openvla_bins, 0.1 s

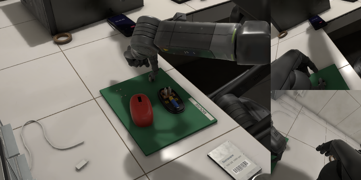R 18 -281 850, 4 76 65, -96 22 -19, 96, tips 15 -12 123, 21 106 124, 4 106 125, -13 107 122, -28 104 102. L 47 -69 879, 30 62 73, 50 55 -67, 17, tips 15 -24 124, 15 -69 126, 7 -44 74, -10 -41 66, -21 -39 60. Camera 1339, -4 -76 -65

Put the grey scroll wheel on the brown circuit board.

128 128 128 128 128 128 255 128 128 128 128 128 128 128 128 128 128 128 128 128 128 128 128 130 130 128 129 128 45 128 128 128 128 128 128 128 128 128 128 128 128 128 128 128
